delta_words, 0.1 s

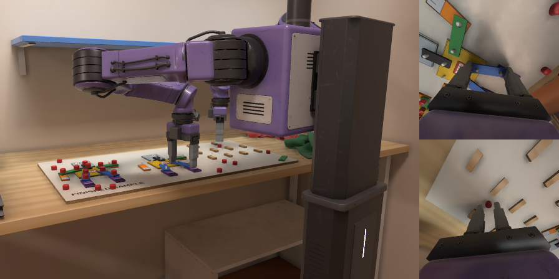R 44 272 1416, 0 100 0, -4 0 -100, 24. L -79 295 1129, 0 100 0, 82 0 -57, 71. Base. Camera 321, 0 19 98, 100 -1 0

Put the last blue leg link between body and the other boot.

R right 0 L left 1 down 1 ccw 1 open 15 B500500500
